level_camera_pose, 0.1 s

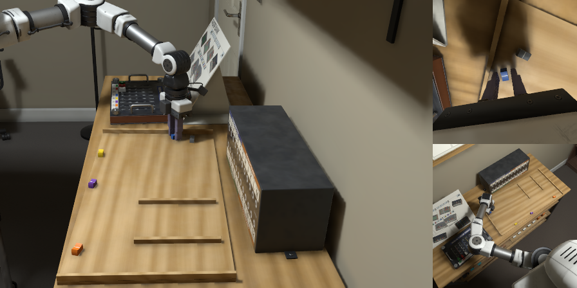R -96 638 1337, -1 100 0, 58 1 -81, 26. Base. Camera 1462, 2 45 89, 100 -5 0
R476659584499600500558501419026 B500500500

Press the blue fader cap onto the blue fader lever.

R476659584499600500558501419000
